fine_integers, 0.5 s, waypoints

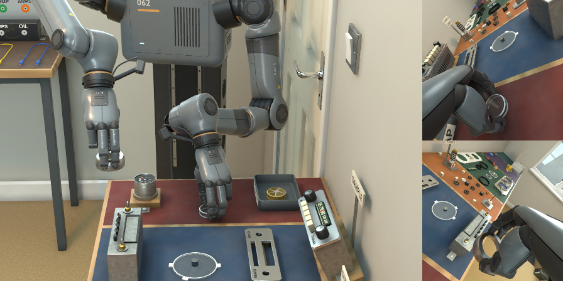R 655 4 996, 1 0 -100, 95 31 1, 50, tips 16 13 123, 27 80 125, 6 80 125, -14 43 56. L 522 185 816, 0 0 -100, -84 -54 0, 42, tips 17 -17 123, 26 -76 125, 6 -75 124, -13 -41 66. Camera 1887 454 1631, -89 -17 -42, -19 98 0
65498,418,99649,18374,25378,58,5009,1637,1336,12328,2656,7996,12481,560,7995,12484,-1360,4323,5623,52160,18521,81608,27566,-15032,-4,4224,1682,-1670,12339,2615,-7561,12452,560,-7527,12445,-1313,-4051,6643

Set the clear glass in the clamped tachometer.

65503,416,99662,18375,25377,57,3529,1979,5036,11330,2553,6057,12162,560,6086,11957,-1349,4327,5615,52127,18453,82008,27632,-14912,-8,2437,1771,-2996,12158,2557,-6876,12414,560,-6868,12333,-1313,-4051,6393
